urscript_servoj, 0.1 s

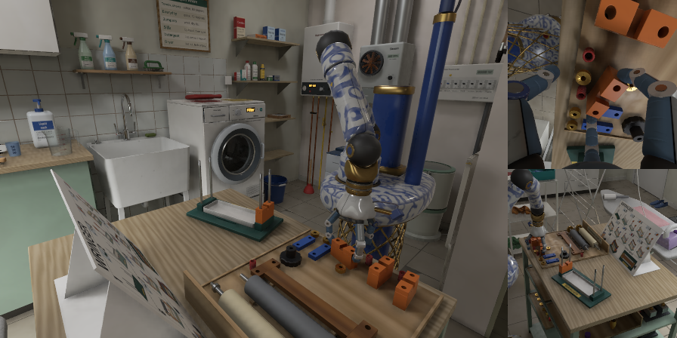R joints 14 33 45 124 -39 38 78, 401 158 47, 0 0 -100, 95 -33 0, 84, tips 0 -57 147, 41 23 147, -41 22 147. Torso joints 568. Base. Camera 999 416 444, -66 -68 -30, -72 69 1
servoj([0.2381, 0.5837, 0.7937, 2.1579, -0.6840, 0.6655, 1.3671])
rq_move(104)
set_thumb([0.000, -0.057, 0.147])
set_index([0.041, 0.023, 0.147])
set_middle([-0.041, 0.022, 0.147])
set_torso([0.568])
set_base([0.000, 0.000, 0.0000])

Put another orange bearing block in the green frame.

servoj([0.2540, 0.5732, 0.8076, 2.1574, -0.6713, 0.6758, 1.3485])
rq_move(129)
set_index([0.018, 0.022, 0.142])
set_middle([-0.017, 0.022, 0.143])
